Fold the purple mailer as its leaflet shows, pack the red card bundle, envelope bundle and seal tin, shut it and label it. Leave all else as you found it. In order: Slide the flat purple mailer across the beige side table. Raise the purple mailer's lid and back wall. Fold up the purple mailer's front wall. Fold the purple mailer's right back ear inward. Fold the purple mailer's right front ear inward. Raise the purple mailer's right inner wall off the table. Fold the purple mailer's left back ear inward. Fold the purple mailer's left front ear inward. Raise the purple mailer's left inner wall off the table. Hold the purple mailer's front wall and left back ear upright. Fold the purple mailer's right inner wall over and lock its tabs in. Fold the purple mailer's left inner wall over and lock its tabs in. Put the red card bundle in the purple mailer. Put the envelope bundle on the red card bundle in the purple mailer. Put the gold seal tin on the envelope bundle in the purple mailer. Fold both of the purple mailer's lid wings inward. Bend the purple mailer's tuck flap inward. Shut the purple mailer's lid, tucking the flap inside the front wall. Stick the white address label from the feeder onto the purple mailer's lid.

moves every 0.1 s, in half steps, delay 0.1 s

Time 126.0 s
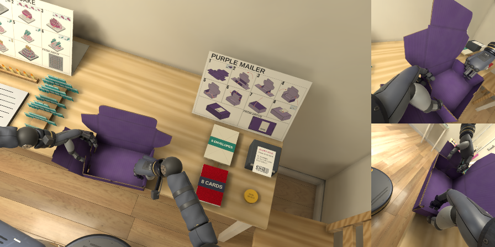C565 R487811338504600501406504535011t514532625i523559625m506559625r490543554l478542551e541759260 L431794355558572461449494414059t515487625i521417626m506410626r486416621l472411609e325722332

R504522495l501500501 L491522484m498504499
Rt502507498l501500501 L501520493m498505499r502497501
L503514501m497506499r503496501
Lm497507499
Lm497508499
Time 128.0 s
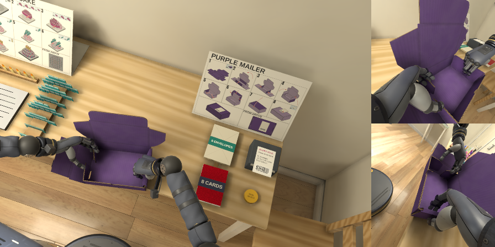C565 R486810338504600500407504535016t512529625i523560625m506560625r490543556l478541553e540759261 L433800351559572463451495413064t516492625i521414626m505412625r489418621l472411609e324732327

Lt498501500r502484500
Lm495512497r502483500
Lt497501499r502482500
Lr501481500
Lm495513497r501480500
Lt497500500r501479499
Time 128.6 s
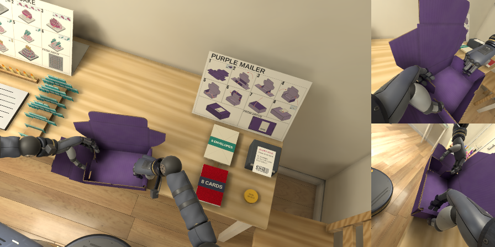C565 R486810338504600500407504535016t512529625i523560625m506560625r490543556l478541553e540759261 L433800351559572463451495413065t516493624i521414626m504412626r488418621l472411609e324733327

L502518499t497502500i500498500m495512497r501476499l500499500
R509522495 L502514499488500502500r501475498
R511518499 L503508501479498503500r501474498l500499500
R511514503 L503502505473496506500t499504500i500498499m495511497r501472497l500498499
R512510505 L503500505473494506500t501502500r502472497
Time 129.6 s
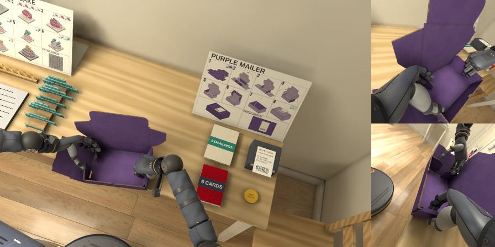C565 R487810338504600499406504534016t512530625i523560625m506561625r490543557l478541553e540758262 L434798351560566455457479412079t515499624i521407626m504404625r487408622l473408608e326727331

R505510502496494500500 L496508509499486498500t500503500i500497500m493510500r504469490l499495498
R505510502496494500500 L496508509500486500500t500508499i500493499m492503501r505463486l499491495
R504510500496494500500 L496508509500486500500t500503500i500497500m492509501r505467487l499494497
R504510500496494500500t501506499m500496499 L499510510501486502500t500508498i500492498m491504501r506466485l500495497
R504510500496492500500 L500510512502486503500t500502499i500498499m490510501r506468486l499496498
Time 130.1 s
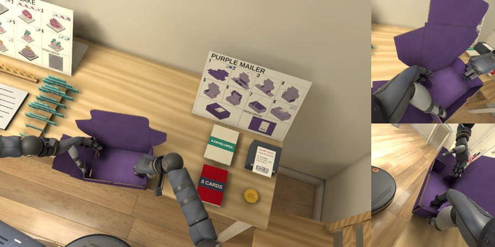C565 R487810339505600499404505528014t514532624i523560625m506561625r490543557l478541553e540758264 L435798351565565461465480408096t515509624i521397625m506392625r487398621l472401605e324734326

R504510500496492500500 L500510512505486504500t500507497i500494497m489505499r506464481l499489493
R503510501496492500500 L502510512505486504500t500504498i500496498m488509500r507468484l500495497
R502510499497494499500t500504499i500499500m500496498 L502510512505488502500t500507496i500490495m487506498r508465478l500494496
R503510498497494499500 L504508511507488501500t500503499i500495498m487512501r509472483
Rt499504499i500498500 L509508504507492501500t500506497i500487494m490502497r510483484l499491494
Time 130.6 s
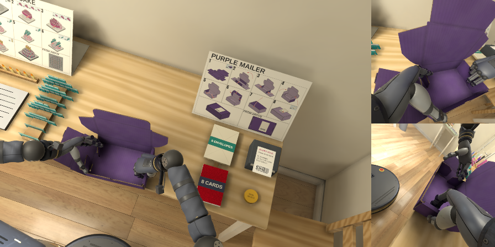C565 R487810339506600499403506521011t514534624i523560625m506560625r490543557l478541553e539758266 L436799352566568469473483405096t515516621i521395624m503389623r485372611l473395602e324739323

R503508498498496501500 L507512501508492502500i500489494m492497496r504497496
L506516499513492499500i500491495m493493496r499513510l500496497
R502508499497498499500t499503499 L504520500520492498500i500495497m494492497r498520516l500498498
Rt499501500i500499500m500499500r500500501 L501522497523494496500m496490497r498520514
Rt500499500i500501500m500501500r500500501 L499522498523496496500m496488497r500516510e500540459
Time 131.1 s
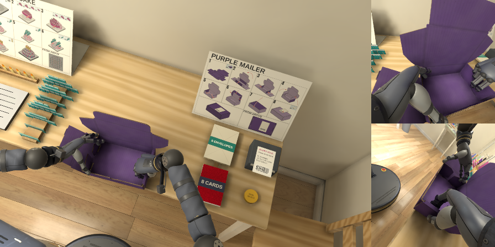C565 R487810339506600499402506519011t514534624i523560625m506560625r490542557l478541553e539757266 L439800353568571483479496402096t515522618i521386621m497393621r487365605l472388597e325748317

Rt500498500i500502500m500502500r500500501 L499520498516496496500t503500500m497488497r502516509l499497498e500526472
Rt500497500i500503500m500503500r500500501 Lt502498500m498489496r503517508e502512487
Rt500497500i500503500m500503500r500500501 Lr504519509l499498498
Lt499497501m498492497r505520509
Lt498498501m499493498r505521509
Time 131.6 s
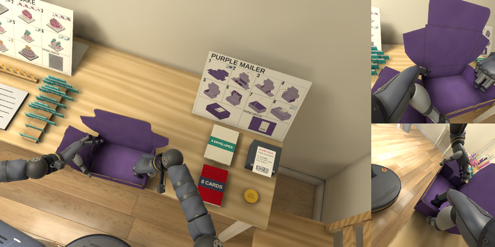C565 R487810339506600498402506519018t514531624i523564625m506564625r490543557l478541553e539757266 L438803353570571494482510402096t519523617i521386620m500384619r484376612l472388597e325754311

Lm500493498r506522508
Lt497497501m500494498r506522507l499497497
hold
Rr500499501 Lr506516505l500498498
L503504501498502501500t496498500m495497498r506511503
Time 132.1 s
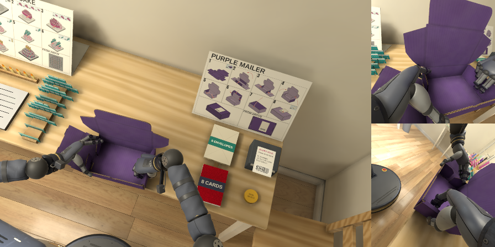C565 R487810339506600498402506519020t514530624i523565625m506564625r490543557l478541553e539757266 L438803353570571494482509402096t518522617i521386620m506381619r486390618l472390598e325754311

Lt495499500m494499499r506506502l499496497
Lt495499500m494500499r505503501l499496497
Lt497500500m493502500r505501500
Lt497500500r505499500
Ri499499499 Lm492504501r505497499
L498506501499496498500t498500500m492505501r505495499
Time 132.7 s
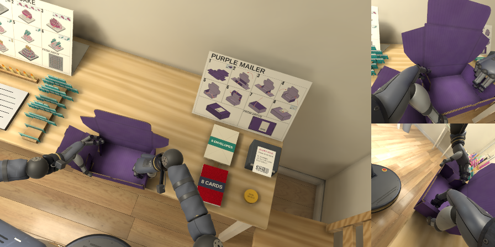C565 R487810339506600498402506518020t514530624i523565625m506564625r490542557l478541553e539757266 L439803353570571493481509402096t515521617i521386620m507379618r488394620l472386595e325754312

L497506499499494498500t502500501i501498498m491507502r505494498l500501501
Ri500499500 L496506500498494501500t504500500i501498498m491508502r505492498
L498506501498494501500t501501500i500503500m494510504r502495499l500504503
Rm500499499 L499506503t499497501i500504501m496505501r501495499
L499506503499496498500t499492503i500509503m496506501r500498500l500506505
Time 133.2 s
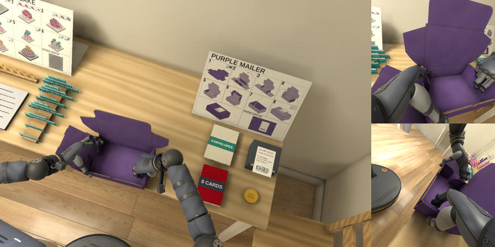C565 R487810339506600498402506518020t514530624i523565625m506564625r490542557l478541553e539757266 L438803352570571495484510402096t517521618i521389622m507380619r487393620l472388597e325755310

Ri501498500r499500502 Lt499491504i500508503r501502502l500506504
Rm500499500 Lt499492503m496505502r501503502
Lt499492502i500502500m496506502r502504501l500503502
Lt500493502
Li500501500m496506502r502505501
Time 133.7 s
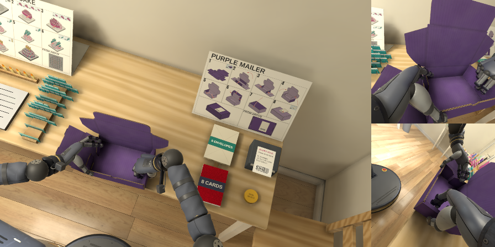C565 R487810339506600498402506519019t514530624i524564625m506564624r489542557l478541553e539757266 L438803353571571497485510402096t515514621i521401626m508383620r486393621l472398604e325755309

Rr500500502 Lt499498501i500499500
Ri499499500m500499500 Lt499500500i500498500m496504502
Lt499501500i500498500
Rr501500502 Lt499501499i500498499
hold
Lt500500499
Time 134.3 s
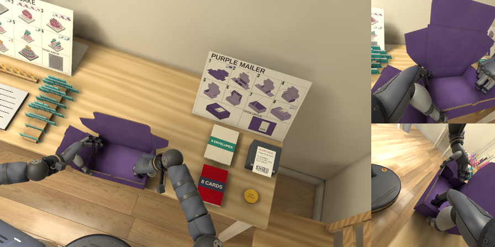C565 R487810339506600498402506519019t514530624i523564625m506564625r490543557l478541553e539757266 L438803353571571497486511402096t515516620i521401626m508384621r486394621l472398603e325756309

Lt500499500l500501500
Lt500499501m497503501r502503501
Rr499499501 L501506497i500493498r502500500l500497498
L501506497498500501500t500501500i500487495r501495498l500492496
Lt500502499i501485494m497503501r501493497l500491495
Ri500500499 L503504496i501489495r502492497
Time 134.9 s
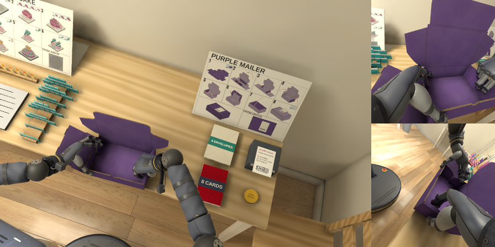C565 R487810339506600498402506518019t514530624i523564625m506564625r490542557l478541553e539757266 L438804353571571498486511402096t516517620i521397625m508384621r486393620l472395602e325756309

Lt499501499i501491495m496504501r502494498
Lm496505501
Lt499500500i500495497m496505501r502498499
Rm499500500 Lm495506501
Ri500500501 Lm495506502r503500499
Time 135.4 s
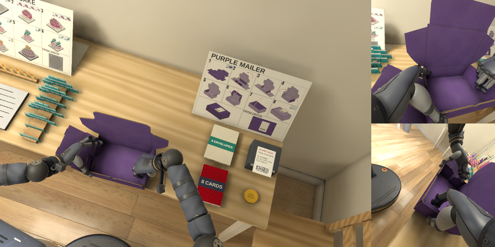C565 R487810339506600498402506518019t514530624i523565625m506564625r490542557l478541553e539757266 L438804352570571498486511402096t515520619i521389622m507385621r486385617l472391599e325756309

Rr500500502 Lm494506502
Lr503501500
Ri500499500m501500500 Lt500499501r504502501
R503506501 Lt500498501m495506502
R502502503497496495500
R498500505497492490500 L502504499500502500500m494506502r504503502
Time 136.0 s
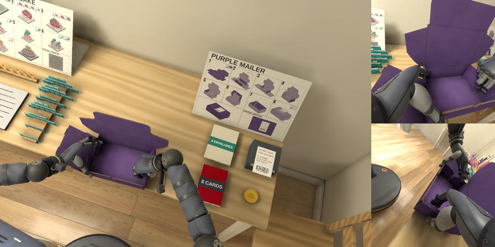C565 R487810339506600498402506518020t514530624i523565626m506564625r490542557l478541553e539757266 L438803353570571498486511402096t515521619i521389622m505386621r486384617l472391599e325756309

R498498508498490488500i500499499m500499500 Lr505503502
R498496508499492489500r500500499 Lt499497501m494506501r505503502
L502504499r505503501
Ri500498500 Lr506504501
hold
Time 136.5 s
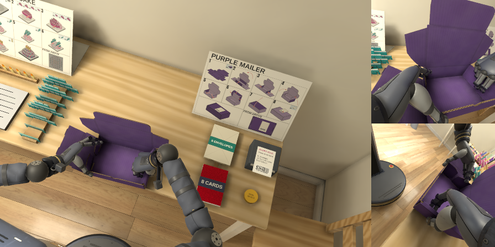C565 R487810340514599497402515512020t514529624i523565625m506564625r490542558l478541553e538756271 L438803353570571499486512402096t516519619i521389622m505387622r486385618l472391599e325756309

hold
Rt500501499 L501502497499502498500t498498501
L501502497502502499500r507504501
Rt500502499i499498499 L501500497502502499500t497497501
Rt500502500 L503500496502502499500r507505501
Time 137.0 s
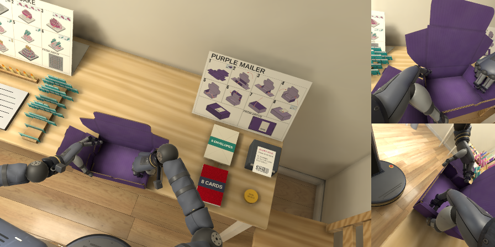C565 R487810340514599497402515512021t514529624i524565625m506564625r490542558l478541553e538756271 L438803353570571499486513402096t516520619i521389622m504387622r486386618l472391599e325756308

Lm494504500
Rt500503500i500498500 Lr508505501
hold
Lt497497500
hold
Rt499503499 Lr509506501
R498500501499498498500t500502500i500499500m500497501r500498508l501498507
R500504500499498494500t500501500i501500500m500496500
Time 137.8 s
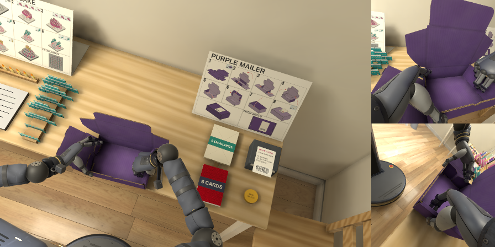C565 R487810340514599497402515512020t515529624i523564625m506564625r490542558l478541553e538756271 L438803353571571500486514402096t515518619i521389622m504387622r486385617l472391599e325757308

R501506502499498489500m500498500 Lm494503500r509506502
R501506502499498489500t501517495i499493498m500494497r500500501l500501500 Lt497499500
R501506502t503532487i498485495m499488494r500500497l500500498
R500504500501500497500t505541478i497480492m499483490l501500497 Lt497500501r509507502
Rt504536480i498486494m499487493r500500497l501500497 Lr510507502
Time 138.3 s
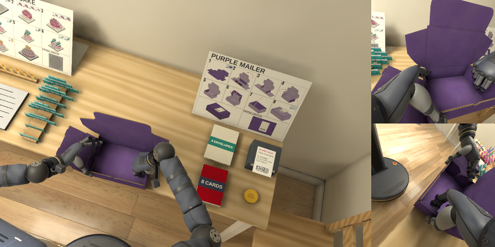C565 R488811340521598496403522510005t516535623i523556623m506554622r490541564l479539558e537755273 L438803352571571500486514402096t514518619i521389622m504388621r486386617l472391599e325757308

R498500501501500502500t504537480i498488495m499489495r500500497 Lt499499501
R498500501501500506500l501500498 L502500499m494502501
R500498500501500513500r500500497l500500498 Lt500497501
R503498501501502522500r500500497l500500498 Lt501497501r510508502
R504496500503502530500 Lt501497501
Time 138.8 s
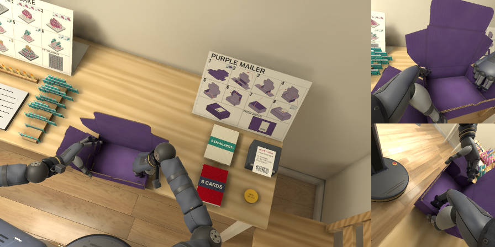C565 R488811340518598497402519510004t516536623i524556623m506554622r490542561l479539555e537756272 L438803353570571500486514402096t513520619i521389622m504387622r487386617l472391599e325756308

R504496500505502534500t503537480r500501498l500501498 Lm494502500
R507496501504502535500m500491495 Lt501497501
R505496502503502533500r500499499 Lm494502499
R505498502501502527500t502537479l500501499 Lr509508502
R503500501501502518500
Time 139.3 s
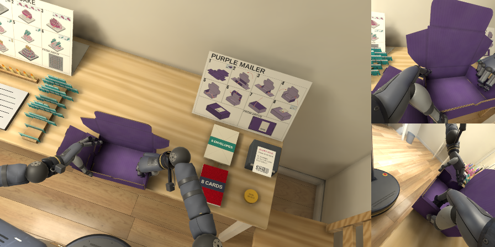C565 R489810340493600500401493510003t517536623i524555623m507553623r490545558l479540552e538758266 L438803353571571500485514402096t516518620i521389622m504387622r488386617l472391599e325756308

R500500500497502504500l500501499 Lt499499500
R498502501496504493500l500501499 Lr509509503
R498502501497502490500t501537479
R498500501499502494500r500499499
R498500501
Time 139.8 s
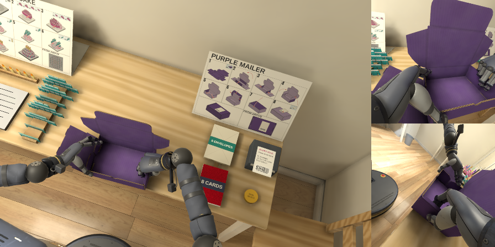C565 R489810340493600501401493510003t517536623i524556623m507554623r489545557l478542551e539758266 L438803353571571500486514402096t516518619i521389622m504388622r488386618l472391599e325756308

R498500501498502501500r500499499 Lt498500500
Lm493501499
hold
hold
R500502500498500497500t499530485i498492497m499494497r500499499 Lt499501499i500495497m493500499r508509501l500498498
R500502500498502492500t497523490i498496498m499498498 L503502501i500497498m493499499r508508501
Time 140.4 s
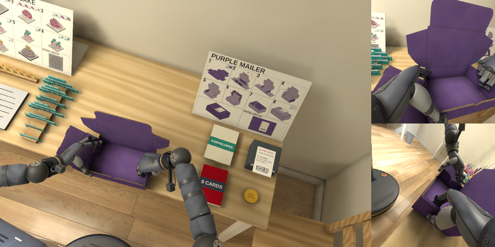C565 R489810340494600500401494511003t517536623i524556623m507554623r489544557l478542551e539758266 L438803353571571500486514402096t515519619i521389622m504388621r488386618l472391599e325757308

R500504500499502489500t495516494i499499500m499501500 Lt499501499i500498498m493498499l500497498
R500504500498502488500t495512496i500501500m499502501 Li500498498l499496497
R499504498t495508497m500502501 Lt499501500i500497498m493497499r508507501l499497498
R500504500498502497500t496506498 Li500496497m493497498
R500504500499500498500t497504498i500501500m500501500 Li500496497m493496498r508507502
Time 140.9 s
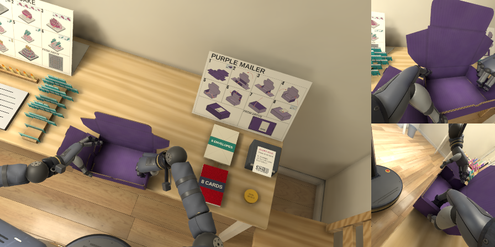C565 R489810340503600498401504512006t515537623i523558624m506557624r489544555l478542550e539757268 L438803353571571500486514402096t514520618i521390622m504388621r488386617l472388597e325757308

Rt497503499m500501501 Li500496497
Rt498503499m499500500 L501500502t500499500i500496497r508507502
R500504500i500498500m500498499r500499501l501500501 Li501496497r508507502
Rt499503499i500498500m500498499 Lt501499500i501496497m493496498
Ri500499500r500499502 Li500496497
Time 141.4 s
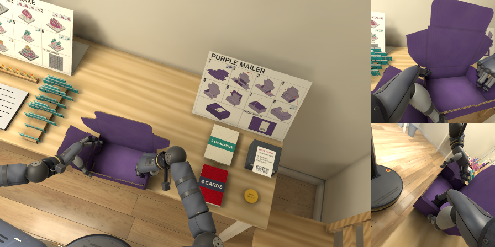C565 R489810340504600498401504512008t514536623i523560624m506558624r490544555l478542551e539757268 L438803353571571500485514402096t514520618i521390622m504387621r488386617l472388597e325757308

Rm500499500l500500501 Li500496497r508507503
Rl500499502 Li500496497
Rr500499502 L503500501502500499500i500496497
L503498501503500498500t500500501i500496497
L503498501503502498500r507507502
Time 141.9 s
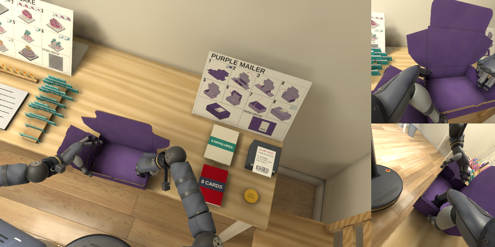C565 R489810340504600498401504512008t514535623i523560624m506558624r490542557l478541553e539757268 L438803353571571500486515402096t515520618i521390622m504385621r488385617l472388597e325757307

Li501496497
Rt499503499 L501500502i501496497m494497499
hold
Lt500498500i500496497m495498499r507508502
Li500496497
Li500496497
Lt500498501i500497498m496499500l500501501
L501500502i500497498
Rm500499499 L501498502502500499500t500497501i500498498m496500500r506509502
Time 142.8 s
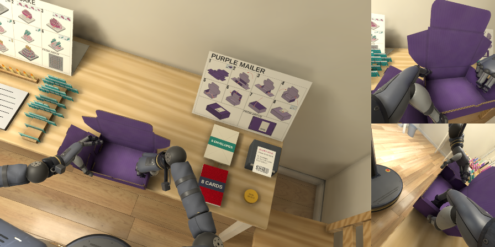C565 R489810340504600499401504512009t514535623i523560624m506558624r490542557l478541553e539757268 L438803353571570501485516402096t515520618i521390622m503385621r488385617l472388597e325757307

Lt500497501i500497498l500501501
L501500502502500499500
Lm497500500
L501502502m497501500
Lt501499501r503503501
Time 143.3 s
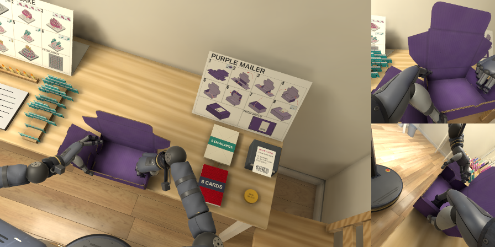C565 R489810340504600498401504512009t514535623i523560624m506557624r490542557l478541553e539757268 L438803353572570502485518403096t515518619i521391623m503386621r491390619l472390598e325758306

Lr502502501
Lm498501500r502501501
Lr501500501
Lm498502501
Rt500503500 Lr500499500
hold
R501508497500502500500 Lr499498499
R501510497t500504499 Lt501500500m499503501r499498499
